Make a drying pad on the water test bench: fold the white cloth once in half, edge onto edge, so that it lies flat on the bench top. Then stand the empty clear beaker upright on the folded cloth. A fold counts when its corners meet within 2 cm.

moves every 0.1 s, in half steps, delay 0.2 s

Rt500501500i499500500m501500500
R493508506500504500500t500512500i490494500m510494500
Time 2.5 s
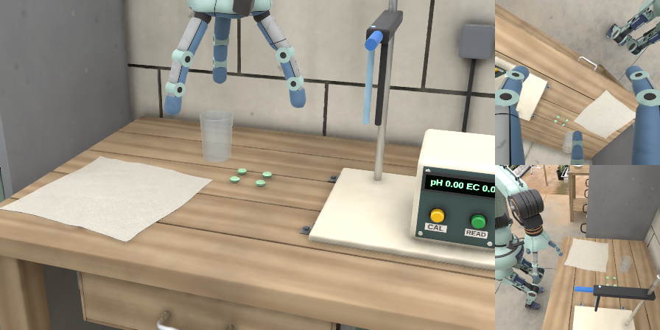C522 R496551424499600499405500532142t500418647i571541647m429541647e418487388

R483518515500512500500
R469530524500520500500t500511500i491495500m509495500
R458540531500526500500t500507499i491495499m509495499
R455546534500530500500t500506500i491495500m509495500
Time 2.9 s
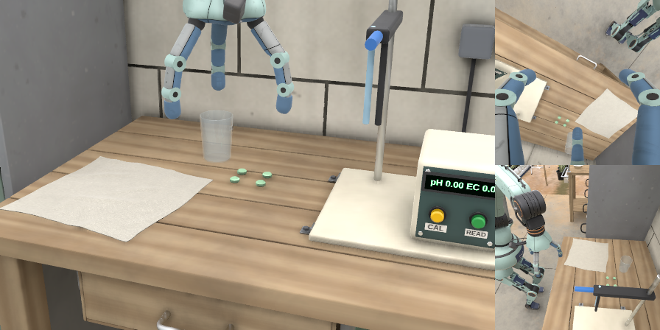C522 R494553426499600499407500538126t500429647i562535647m438535647e417487388

R453548536502532500500t500505500i491495500m509495500
R453548536502530500500t500506500i490494500m510494500
R453548536500530500500t500507500i490494500m510494500
R454548538500532500500t500508500i490494500m510494500
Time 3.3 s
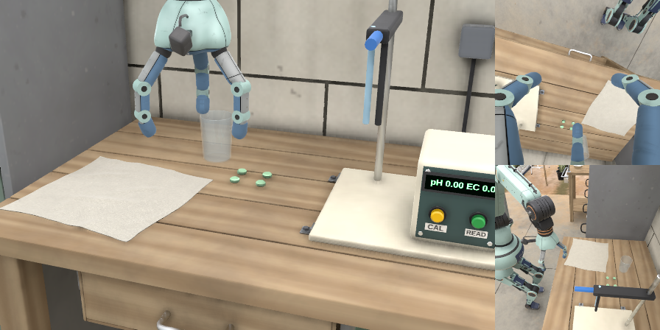C522 R484564434500600500418500558107t500436647i552530647m448530647e411485389

R454550538500532502500t500508500i490494500m510494500
R453548536502530501500t500508500i490494500m510494500
R455548536502530500500t500508500i490494500m510494500
R455548536500532500500t500508500i489494500m511494500
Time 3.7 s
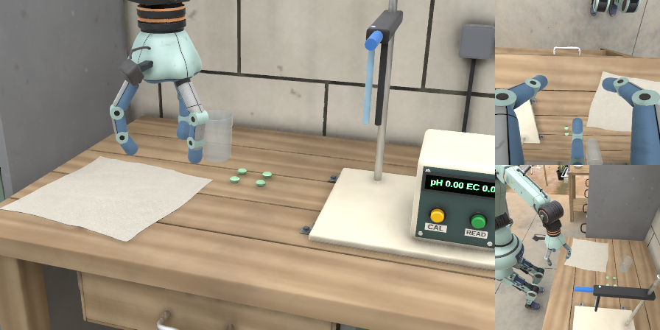C522 R474574442500600499434500575082t500445647i540523647m460523647e408485392

R457546533500532500500t500511500i489494500m511494500
R462542530502532500500t500512500i489494500m511494500
R471536524502532501500t500512500i489494500m511494500
R472542521500524502500t500512500i495497500m505497500
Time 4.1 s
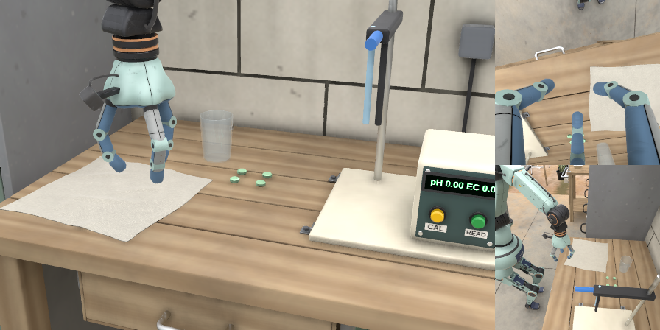C522 R464585449500600499454501589057t500456647i528516647m472516647e406486395

R471554524500514500500t500513500i495497500m505497500
R471560524t500513500i496498500m504498500
R474564521t500503499i494496498m506497498
R481560515t500510496i484491493m516491493
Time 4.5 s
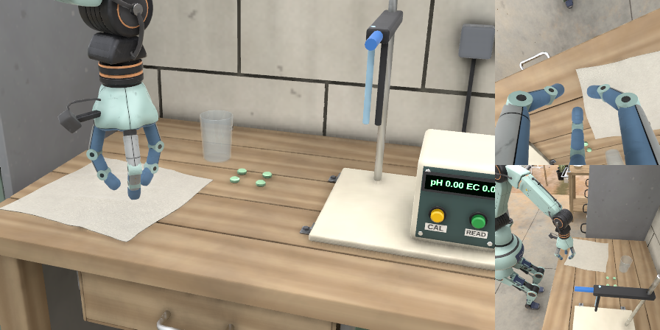C522 R458595455500600500468501595034t500472647i520512647m479512647e407488399

R486548510t500505499i495497498m505497498
R493528506t500512496i489494494m511493494
Rt500499502i508505503m492504503
hold
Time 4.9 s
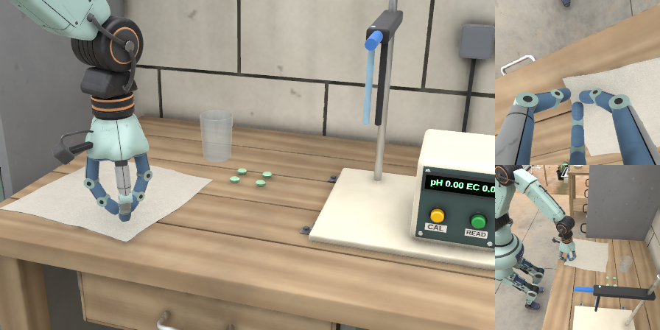C522 R454607458500600500468501595012t500481645i510506643m490506643e409491404

hold
hold
R498502499m498501501
R497506495i501500501
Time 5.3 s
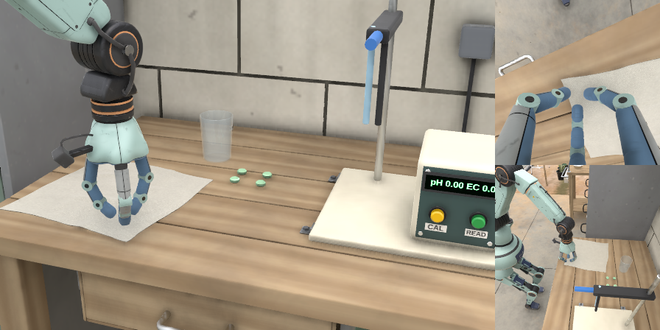C522 R454607458500600500468500595023t500480646i517510646m483509646e409492405

R494508493
R495508495
R497508497500500502500
R499510496
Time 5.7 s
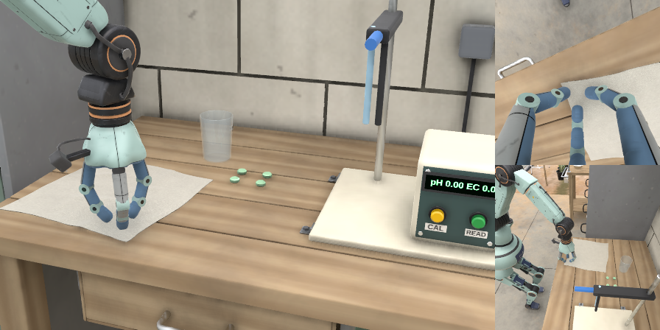C522 R453608457500600500468500595025t500479647i518510647m482510646e409492405

R501512496
R501512498
R502510500
R502510501
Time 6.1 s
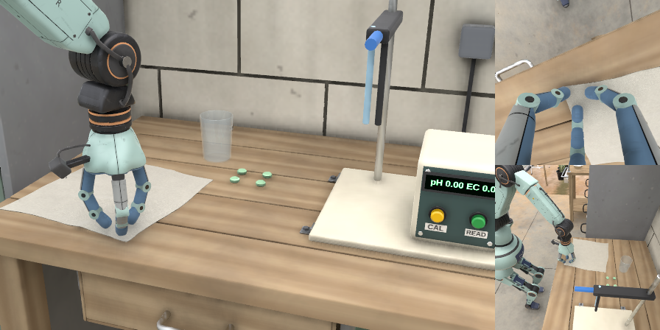C522 R453611456499600500468500595025t500479647i518510647m482510646e409492405

R502512501
R504512501
R504510501
R498500500
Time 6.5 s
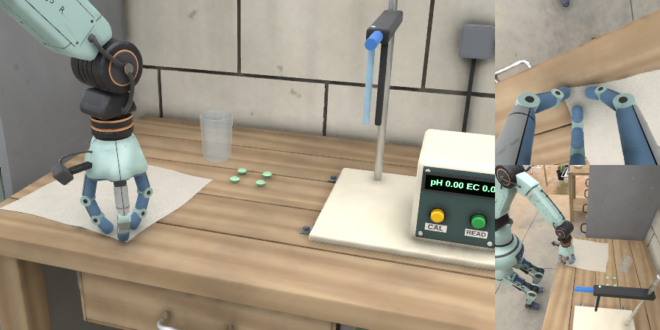C522 R453613456499600500468500595025t500480646i518510647m482510646e410493406

R498500499
hold
hold
hold
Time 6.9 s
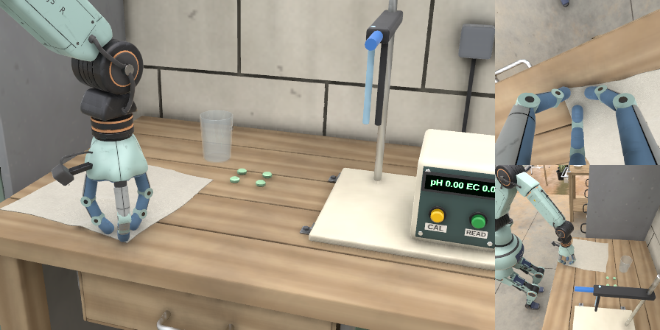C522 R453613456499600500468500595025t500480646i518510647m482510646e410493406

hold
Rt500504500i496497500m504498500
R500502500
Rt500504500i496497500m504498500
R500504500t500504500i495497500m504497500
Rt500504500m504498500
Rt500504500i496498500m504498500
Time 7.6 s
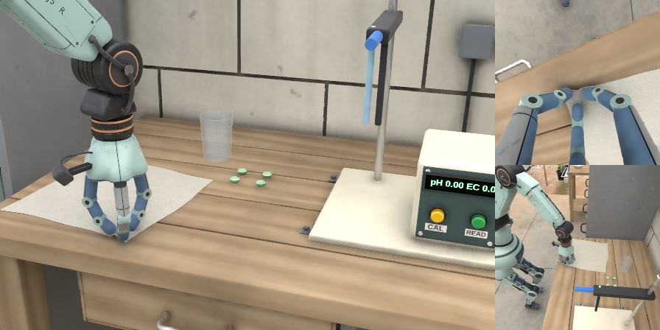C522 R453613456499600500468500595017t500483646i514508647m485508647e410493406

Rt500504500i496498500m505498500
Rt500504500i496498500m504498500
R500504500t500504500i496498500m504498500
Rt500504500i496498500m504497500
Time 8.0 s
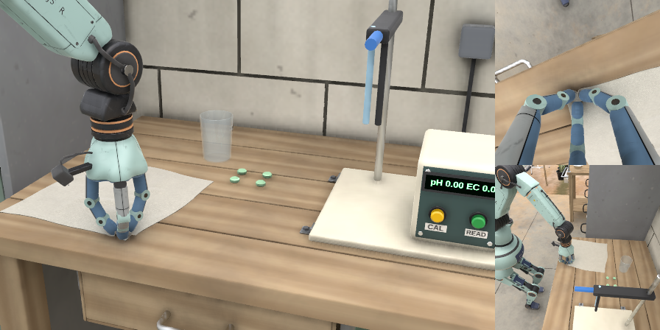C522 R453613456499600500468500595008t500488646i510506646m489506647e410493406

R500506500t500504500i496497500m505497500
R500506500t500505500i499499500
R500506500t500507497i492495495m509495495
R500506500t500517491i479488486m521488486
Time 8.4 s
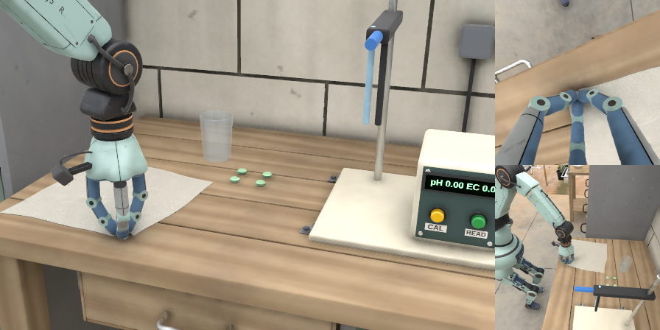C522 R453613456500600500468500595003t500491647i508504648m492505648e410493406

Rt500525483i469483475m530482474
R500504500t500526482i468482473m532481472
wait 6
R489498513500514500500
R480490526500528500500
R475484533500534500500
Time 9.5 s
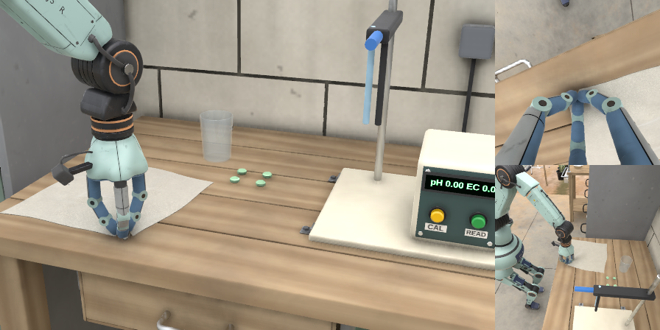C522 R453613456500600500468500595001t500492647i507504647m493505648e410493406

R476480535500536500500
R479482538500538500500
R479484540500538500500
R479486540500536500500
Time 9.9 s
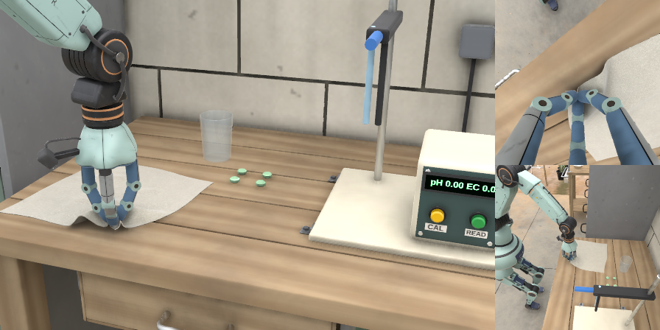C522 R449610462500600500491500600001t500492647i507504647m493505648e408493408

R483486541500536502500
R486488543500538502500
R490490544502538500500
R493494545502538500500
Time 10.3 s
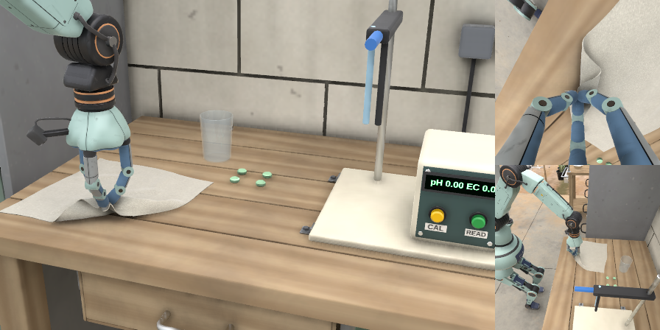C522 R444607471500600499520501598000t500492647i507504647m493505648e406495411

R497494546500538502500
R499496548500536502500
R502498551500536500500
R507500552500538500500
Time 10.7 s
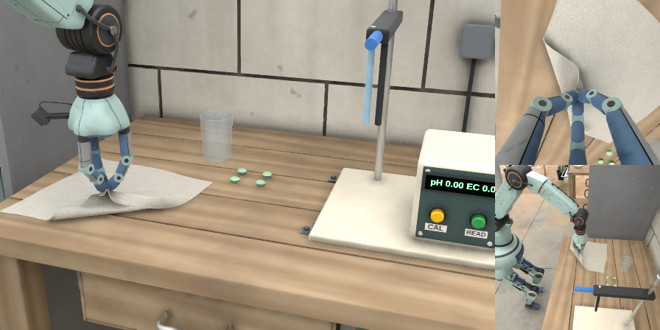C522 R443605481500600500547500588000t500492647i507504647m493505648e407499416

R509500551502538500500
R513502550502536500500t500525483
R516502550500536500500
R520504549500536500500
